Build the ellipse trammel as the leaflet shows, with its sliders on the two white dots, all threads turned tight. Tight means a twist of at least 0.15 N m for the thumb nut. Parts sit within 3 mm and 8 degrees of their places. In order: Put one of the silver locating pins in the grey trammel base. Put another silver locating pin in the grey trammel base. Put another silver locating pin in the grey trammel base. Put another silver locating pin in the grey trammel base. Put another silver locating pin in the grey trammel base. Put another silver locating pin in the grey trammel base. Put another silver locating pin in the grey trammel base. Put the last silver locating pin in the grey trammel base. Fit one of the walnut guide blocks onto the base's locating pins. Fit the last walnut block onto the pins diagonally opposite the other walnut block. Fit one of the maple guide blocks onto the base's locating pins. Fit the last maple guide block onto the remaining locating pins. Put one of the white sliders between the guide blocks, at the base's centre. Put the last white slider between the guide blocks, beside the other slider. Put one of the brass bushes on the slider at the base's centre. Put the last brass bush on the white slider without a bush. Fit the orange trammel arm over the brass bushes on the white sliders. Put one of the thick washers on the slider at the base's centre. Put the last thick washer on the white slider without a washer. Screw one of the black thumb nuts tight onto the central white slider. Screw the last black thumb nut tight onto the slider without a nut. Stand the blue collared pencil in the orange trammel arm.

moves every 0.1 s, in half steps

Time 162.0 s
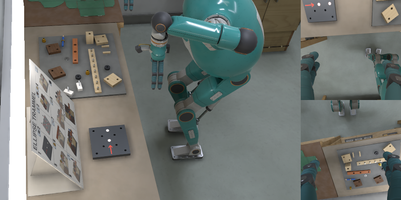C547 R499761650500600500509500400126t500425646i512574647m488574647e516717722 L530773547501600500491500600126t500575645i512426647m488426647e604724543

hold
B500501501
B502504502
B504508505
B505511508
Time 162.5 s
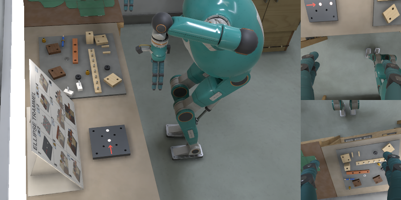C547 R498761647500600500510500400126t500425646i512574647m488574647e515717719 L531772545500600500490500599126t500575645i512426647m488426647e604724541

B507515510
B508519512
B510522514
B511525516
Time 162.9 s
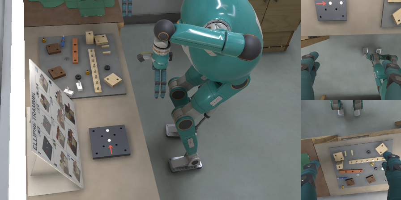C547 R497761635500600500514500401126t500425646i512574647m488574647e510717708 L533773533500600500486500599126t500575645i512426647m488426647e606724533

B512527518
B513530520
B514532521
B515534522
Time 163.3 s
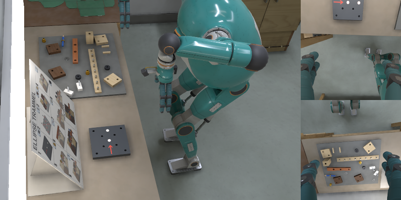C547 R494761615500600500519500402126t500425646i512574647m488574647e504717688 L537773516500600500480500598126t500575645i512426647m488426647e610724520

B516536524
B516537525
B516538525
B516539525
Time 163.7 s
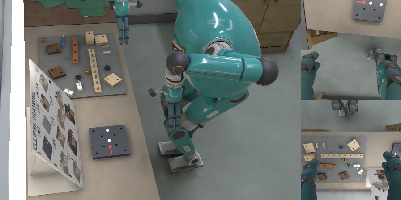C547 R493761589500600500527500404126t500425646i512574647m488574647e497717663 L543773494501600500473500596126t500575645i512426647m488426647e616724503

B517538525
B517538525
B516537524
B515536523
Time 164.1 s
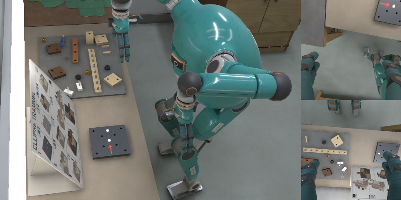C547 R494761563500600500534500406126t500425646i512574647m488574647e493717637 L551773471501600500466500594126t500575645i512426647m488426647e623724487

B515535523
B515533522
B514530520
B512528518
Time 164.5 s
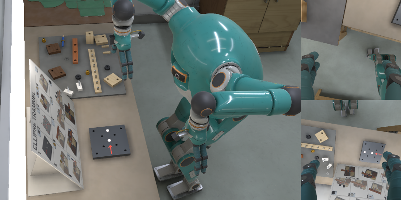C547 R497761540500600500540500408126t500425646i512574647m488574647e490717614 L560773453501600500459500591126t500575645i512426647m488426647e631724473

B511526517
B510523515
B509519513
B507516510
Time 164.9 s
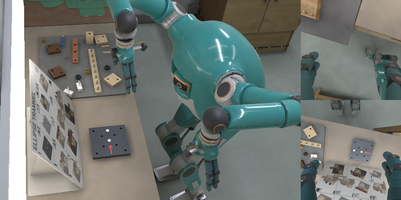C547 R500761525500600500545500410126t500425646i512574647m488574647e490717598 L566773440500600500455500589126t500575645i512426647m488426647e636724464

B505512508
B504508506
B502505503
hold
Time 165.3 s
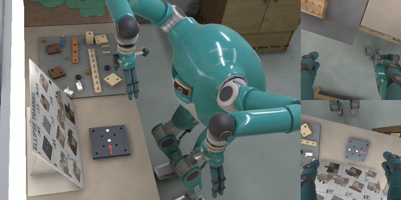C547 R501761519500600500546500411126t500425646i512574647m488574647e489717592 L569773435501600500454500589126t500575645i512426647m488426647e639724460

hold
hold
hold
hold
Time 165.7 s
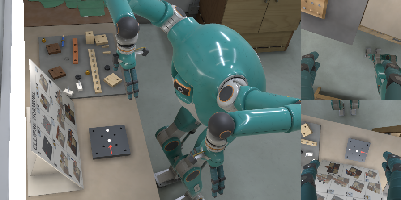C547 R501761519500600500546500411126t500425646i512574647m488574647e490717592 L569773435501600500454500589126t500575645i512426647m488426647e639724460

R497504503t500502500i500498500m500498500
R495508509t500511500i500489500m500489500
R493512515499498502500t500512500i500488500m500488500
R491514516t500510499i500489499m500489499
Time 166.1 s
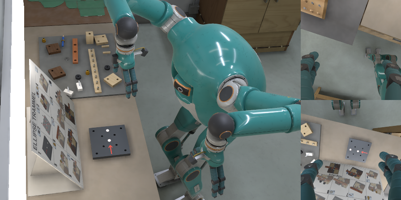C547 R500762521499600499547500412112t500434646i512564647m488564647e488717594 L569773435501600500454500589126t500575645i512426647m488426647e639724460

R490516518497498500500t500507499i500490499m500490499
R490518521497498500500t500506500i500489500m500489500
R486520525497498500500t500506500i500488500m500488500
R485522527496498502500t500506500i500487500m500487500
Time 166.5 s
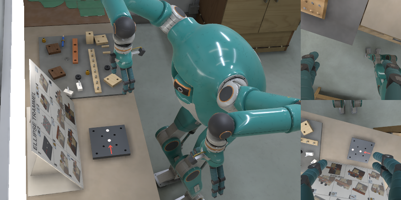C547 R498766525499600497548498412092t500442646i512551647m488551647e484719600 L569773435501600500454500589126t500575645i512426647m488426647e639724460

R484524528t500508500i500488500m500488500
R482528530497498503500t500508500i500488500m500488500e486508538
R481530534497498503500t500509500i500488500m500488500e486508544
R480528536496498502500t500509500i500488500m500488500e485512545
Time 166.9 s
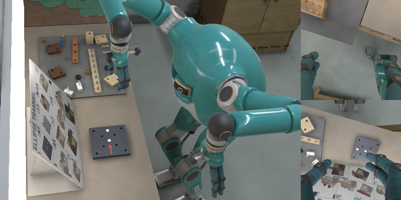C547 R494772532497600495549497413068t500452646i512537647m488537647e481721608 L569773435501600500454500589126t500575645i512426647m488426647e639724460

R480530536496496502500t500509500i500488500m500488500
R480532536496496502500t500509500i500488500m500488500
R480530536t500512500i500488500m500488500
R480530536497498500500t500512500i500490500m500490500
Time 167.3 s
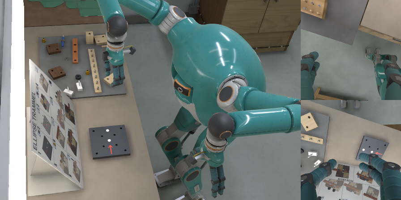C547 R489779540496600492551495414042t500463646i512523647m488523647e478726618 L569773435500600500454500589126t500575645i512426647m488426647e639724460

R480530536496496502500t500512500i500495500m500495500
R480532536496496502500t500512500i500496500m500496500
R480530536496498502500t500512500
R480530536496498502500t500506498i500493498m500493498e499512547
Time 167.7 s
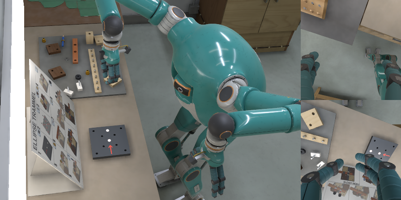C547 R485786548495599488554493416021t500478646i512517647m488517647e476730629 L569773435500600500454500589126t500575645i512426647m488426647e639724460

R480530536497498503500t500503500i500499500m500499500
R480532536497496503500t500506498i500496499m500496499
R480532536496496502500t500514495i500491497m500491497
R480530536t500501500i500501500m500501500
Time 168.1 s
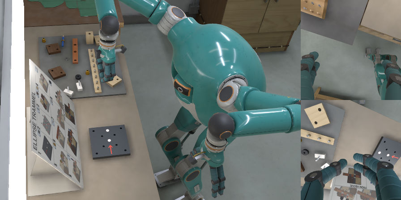C547 R480793556494599485556491417008t500486643i512511645m488511645e476734639 L569773435501600500454500589126t500575645i512426647m488426647e639724460

R481530534496498502500t500496502i500505501m500505501
R481532534496496502500i500507502m500507502
R481532534496496502500
R481534531496498502500
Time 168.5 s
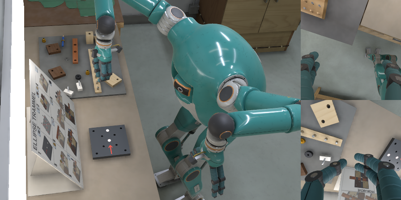C547 R476800563493598482558489419015t500483645i512515646m488515646e477738649 L569773435501600500454500589126t500575645i512426647m488426647e639724460

R484534528497498500500
R486532525497498500500
R489532519496498502500
R491530516
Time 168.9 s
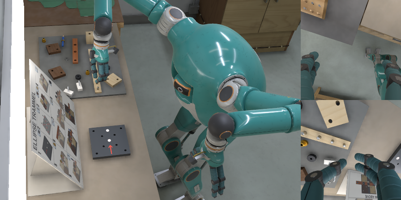C547 R473807569492597479559488420016t500483645i512516646m488516646e479742656 L569773435501600500454500589126t500575645i512426647m488426647e639724460

R494528513497498500500
R496526507
R496524505e500504506
R499520502499500502500
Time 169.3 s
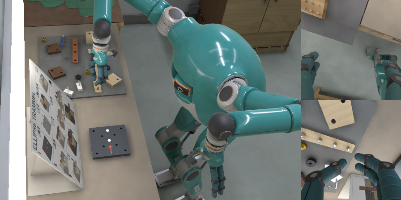C547 R472813571493597478560487421016t500483645i512516646m488516646e479744658 L569773435501600500454500589126t500575645i512426647m488426647e639724460

R500516500
R500514500
R500508500
hold
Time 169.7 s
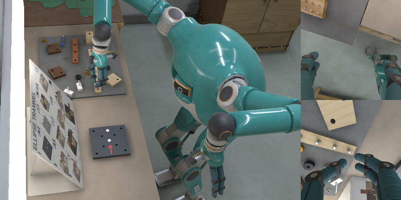C547 R472816571492597477560487421016t500483645i512516646m488516646e479745658 L569773435501600500454500589126t500575645i512426647m488426647e639724460

hold
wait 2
R502510501
R502518501
R502524501
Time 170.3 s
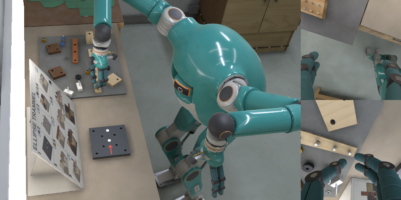C547 R472818571492597477560487421016t500483645i512516646m488516646e479746658 L569773435501600500454500589126t500575645i512426647m488426647e639724460

R502528501
R500524500
R500516500
hold
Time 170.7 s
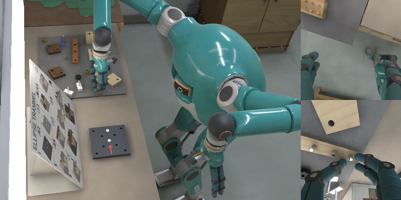C547 R472823571492597477560487421015t500483645i512516646m488516646e478748657 L569773435501600500454500589126t500575645i512426647m488426647e639724460

hold
Rt500503500i500496500m500496500
Rt500504500
Ri500495500m500495500
Rt500504500i500495500m500495500
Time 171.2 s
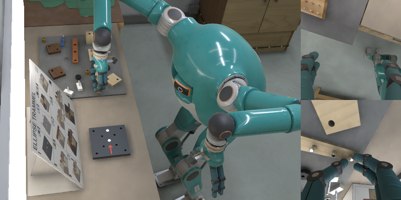C547 R472823571492597477560487421009t500486645i512512646m488512646e478748657 L569773435501600500454500589126t500575645i512426647m488426647e639724460

Rt500504500i500495500m500495500
Rt500504500i500495500m500495500
Rt500504500i500498500m500495500
Rt500501500i500498499m500499500
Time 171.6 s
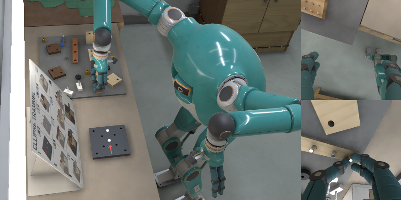C547 R472823571492597477560487421001t500490645i512509647m488507647e478748657 L569773435501600500454500589126t500575645i512426647m488426647e639724460

Rt500503499i500496498m500499499
hold
Rt500504498i500494498m500497499
hold
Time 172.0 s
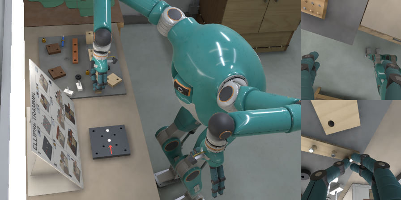C547 R472823571492597477560487421000t500490645i512509647m488505646e478748657 L569773435501600500454500589126t500575645i512426647m488426647e639724460

hold
hold
hold
hold
R502500501
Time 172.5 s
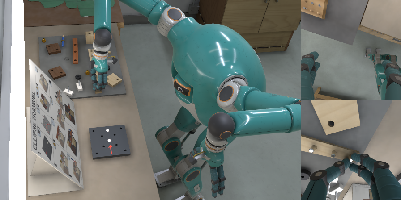C547 R472823571492597477560487421000t500491645i512509647m488503645e478748657 L569773435501600500454500589126t500575645i512426647m488426647e639724460

R502492501
R501480498
R501464493
R502456483e500476487
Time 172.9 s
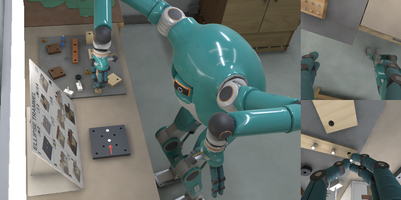C547 R473819571492597477560487421000t500491645i512509647m488503645e478746657 L569773435501600500454500589126t500575645i512426647m488426647e639724460

R504458459
R506466431
R507478411500500497500
R508486399
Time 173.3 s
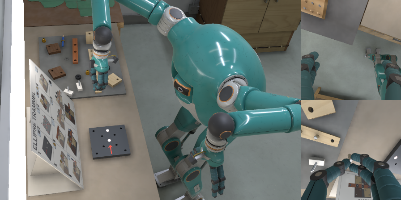C547 R474811557493597477560486421000t500491645i512509647m488503645e474743644 L569773435501600500454500589126t500575645i512426647m488426647e639724460

R509492397498500499500
R510494396e486494396
R509494394498500499500e494496397
R508494396e499502399
